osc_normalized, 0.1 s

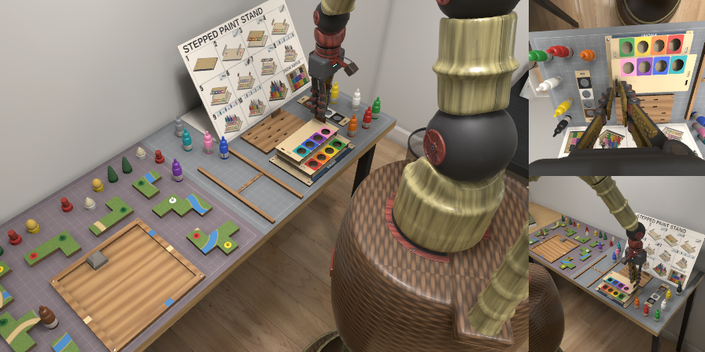R 285 -493 898, 0 -1 -100, 52 85 -1, 14. Base. Camera 229 581 1722, 14 -68 -72, -98 -20 0

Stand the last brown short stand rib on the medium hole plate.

[0.048, -0.017, 0.019, -0.004, -0.001, -0.133, 0.79, 0.000, 0.000, 0.000]
